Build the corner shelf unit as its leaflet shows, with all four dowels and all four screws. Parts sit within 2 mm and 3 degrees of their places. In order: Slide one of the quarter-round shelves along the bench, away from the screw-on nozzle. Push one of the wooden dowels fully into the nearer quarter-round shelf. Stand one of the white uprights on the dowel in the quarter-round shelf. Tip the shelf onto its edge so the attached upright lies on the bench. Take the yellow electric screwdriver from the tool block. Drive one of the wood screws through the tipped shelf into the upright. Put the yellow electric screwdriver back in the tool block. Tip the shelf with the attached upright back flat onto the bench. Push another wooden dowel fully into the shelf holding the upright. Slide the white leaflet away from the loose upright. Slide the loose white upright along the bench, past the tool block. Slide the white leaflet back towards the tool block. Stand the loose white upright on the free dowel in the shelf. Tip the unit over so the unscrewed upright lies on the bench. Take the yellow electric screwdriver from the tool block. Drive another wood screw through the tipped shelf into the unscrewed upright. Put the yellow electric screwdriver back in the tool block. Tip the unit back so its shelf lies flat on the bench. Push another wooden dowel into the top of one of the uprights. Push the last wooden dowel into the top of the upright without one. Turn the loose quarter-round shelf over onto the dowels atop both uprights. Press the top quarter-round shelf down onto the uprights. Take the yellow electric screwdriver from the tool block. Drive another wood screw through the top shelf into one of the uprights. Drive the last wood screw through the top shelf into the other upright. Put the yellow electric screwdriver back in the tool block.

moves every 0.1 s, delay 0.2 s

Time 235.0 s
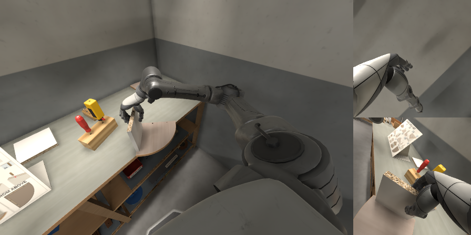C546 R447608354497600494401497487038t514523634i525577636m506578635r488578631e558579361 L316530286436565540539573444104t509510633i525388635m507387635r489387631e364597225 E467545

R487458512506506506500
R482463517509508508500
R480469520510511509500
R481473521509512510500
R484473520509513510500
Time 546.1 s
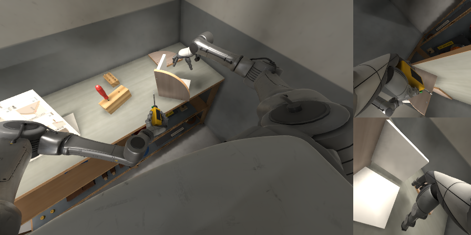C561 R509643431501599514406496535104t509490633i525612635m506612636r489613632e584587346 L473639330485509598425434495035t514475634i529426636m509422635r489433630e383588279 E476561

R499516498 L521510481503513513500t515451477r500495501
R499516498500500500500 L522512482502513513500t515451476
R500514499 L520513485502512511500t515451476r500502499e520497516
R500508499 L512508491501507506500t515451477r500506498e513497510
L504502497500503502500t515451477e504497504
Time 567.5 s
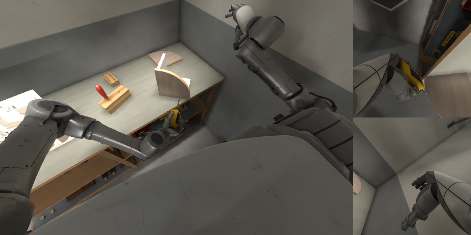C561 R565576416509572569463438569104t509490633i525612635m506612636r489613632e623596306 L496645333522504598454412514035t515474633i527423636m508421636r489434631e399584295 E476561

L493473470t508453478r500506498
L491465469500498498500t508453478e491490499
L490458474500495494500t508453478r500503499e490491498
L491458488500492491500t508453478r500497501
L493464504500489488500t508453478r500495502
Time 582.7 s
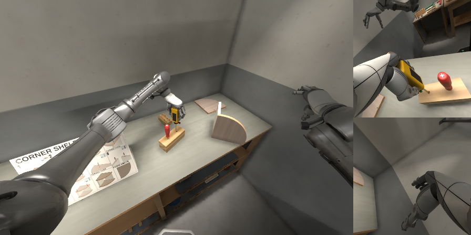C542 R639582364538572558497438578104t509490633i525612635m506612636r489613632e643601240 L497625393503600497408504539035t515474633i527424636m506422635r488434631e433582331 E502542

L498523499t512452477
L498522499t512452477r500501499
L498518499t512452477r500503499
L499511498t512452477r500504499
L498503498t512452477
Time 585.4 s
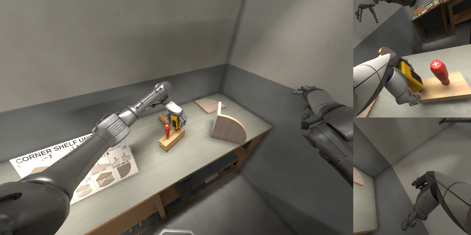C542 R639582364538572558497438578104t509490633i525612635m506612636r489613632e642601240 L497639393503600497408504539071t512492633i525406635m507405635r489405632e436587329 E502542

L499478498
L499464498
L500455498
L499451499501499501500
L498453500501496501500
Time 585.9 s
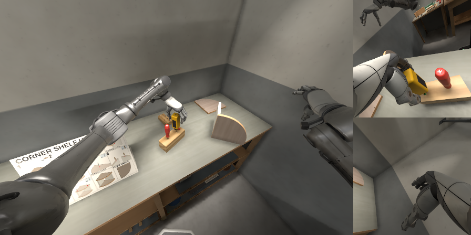C542 R639582364538572558497438578104t509490633i525612635m506612636r489613632e643601240 L497628393503600498408504539070t512492633i525406635m507406635r489405632e434585330 E502542

L496462501502491502500e489484504
L495472503504486504500
L494481505505483505500
L494487505506482505500
L493490505506482504500
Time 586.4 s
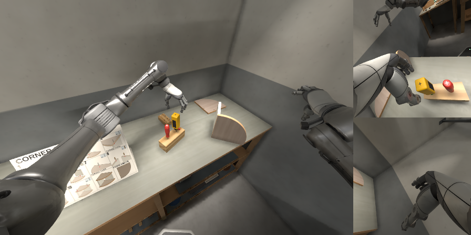C542 R639582364538572558497438578104t509490633i525612635m506612636r489613632e643601240 L496609395498600503403497524070t512492633i525406635m507406635r489405632e428577332 E502542

L494489504506483503500
L493487504506482502500
L493485504506482501500
L491483503507482499500
L491482503507483498500
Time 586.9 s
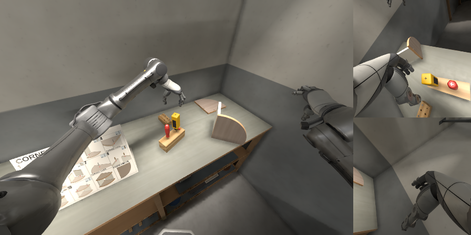C542 R639582364538572558497438578104t509490633i525612635m506612636r489613632e642601240 L492602398488599511401490487070t512492633i525406635m507406635r489405632e419578330 E502542

L491481502507483497500
L492480502507483495500
L491479501508483494500
L490479500508483494500
L490479499507484494500
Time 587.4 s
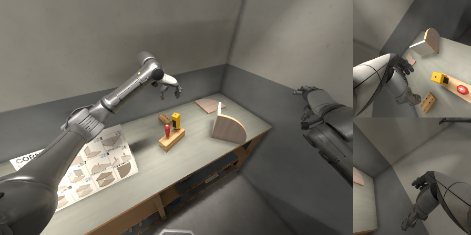C542 R639582364538572558497438578104t509490633i525612635m506612636r489613632e643601240 L489593401489597520409499458070t512492633i525406635m507406635r489405632e414580328 E502542

L490477498507485493500
L488477498508485492500
L487476496508485491500
L487475495508486490500
L487475494508486490500
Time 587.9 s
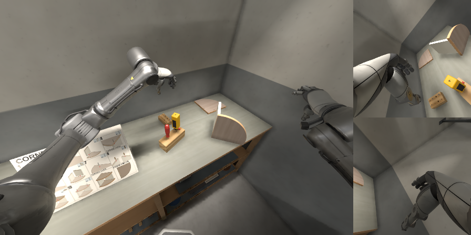C542 R639582364538572558497438578104t509490633i525612635m506612636r489613632e643601240 L484581401495595531427517434070t512492633i525406635m507406635r489405632e409584325 E502542

L487475493508487490500
L486475492508487489500
L486475493508487489500
L487476493508487489500
L489478494507488490500
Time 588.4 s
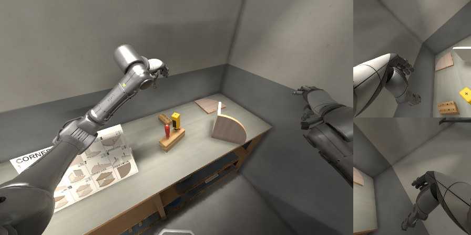C542 R639582364538572558497438578104t509490633i525612635m506612636r489613632e643601240 L477566398505589546454543422070t512492633i525406635m507406635r489405632e406590321 E502542

L490481494506490492500
L493490496504494496500
L497496498
L499499499500500500500
hold
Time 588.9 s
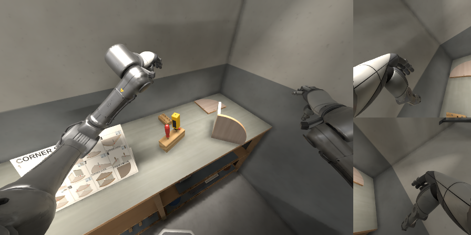C542 R639582365538572558497438578104t509490633i525612635m506612636r489613632e643601240 L473558397508583555471554421070t512492633i525406635m507406635r489405632e407593320 E502542

E498500
E481499
E452497
E420495
E400494
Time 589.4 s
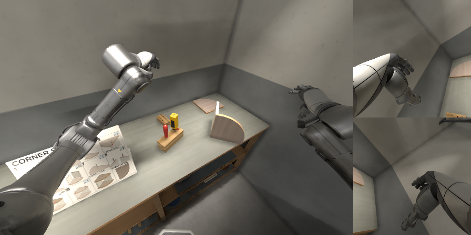C542 R634582370536572560495438578104t509490633i525612635m506612636r489613632e642602245 L467558396506584555473554420070t512492633i525406635m507406635r489405632e404593317 E500541

E399494
E420495
hold
hold
hold
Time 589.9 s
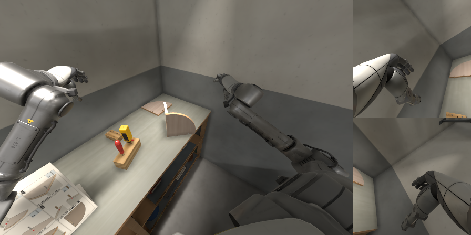C540 R557582415505572570460438567104t509490633i525612635m506612636r489613632e620602307 L396559363480584551512554417070t512492633i525406635m507406635r489405632e375593264 E473540

hold
hold
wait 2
R493504498495500503500t501506501i500496501m500498500r500497500
R487509499490500507500t501509501i500493501m500494500r500494500
R482513499487499509500t502511501i500490500m500491500r500491500
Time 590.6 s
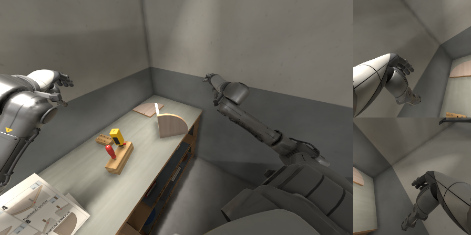C540 R548582417502572570457438565104t509490633i525612635m506612636r489613632e616602313 L390559358478584550516554417070t512492633i525406635m507406635r489405632e374593259 E470540

R480515499486499510500t502511500i500490500m500489500r500490500
R480516499485499511500t502510500i500490500m500489500r500489500
R480516499484499511500t502510500i500490500m500489500r500489500
R479516499484499511500t502510500i500490500m500489500r500489500
R480516499485500511500t502511500i500490500m500489500r500489500
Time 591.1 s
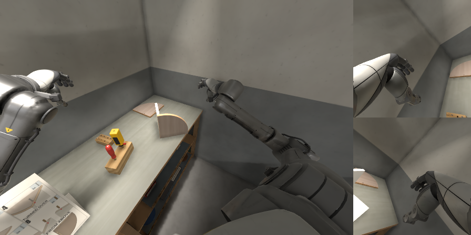C540 R539591416489585551466448578077t511505634i525598636m506600635r489600632e612602319 L390559358478584550516554417070t512492633i525406635m507406635r489405632e374593258 E470540

R480516499485500511500t501509500i500490500m500489500r500489500
R480516499485499511500t500504500i500497500m500498500r500494500
R480517500485499511500t501520496i499488498m500494498r500496500
R480517500485500511500t500499500i500498500m500498500
R479517499485499511500t500502500i500496500m500498500
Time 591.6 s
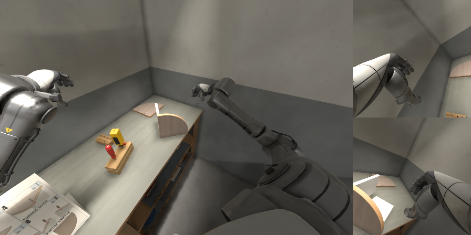C540 R527601416470592524473467591049t513519634i525584636m506584636r489584632e605604324 L390559358478584550516554417070t512492633i525406635m507406635r489405632e374593258 E470540

R480518499484499511500t499492502i501503501m500499501
R479520499484499511500
R478523499486500510500
R475528497489500508500t500499500
R474532495493500505500
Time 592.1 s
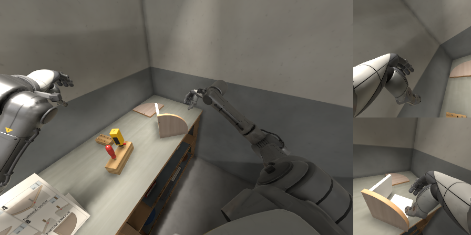C540 R514612415450586494476492597044t514521634i525580636m506581635r489582632e594609329 L390559358478584550516554417070t512492633i525406635m507406635r489405632e374593258 E470540

R478527494497500502500
R485519495
R492510496
hold
hold
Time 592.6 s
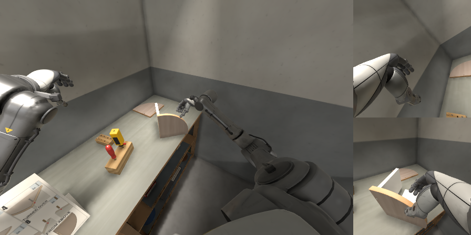C540 R504625413444582486476500597044t514520634i525581636m506581635r489582632e588615327 L390559358478584550516554417070t512492633i525406635m507406635r489405632e374593258 E470540

R500498499
R499499499
R495503498
R491509497
R486515496
R484519496
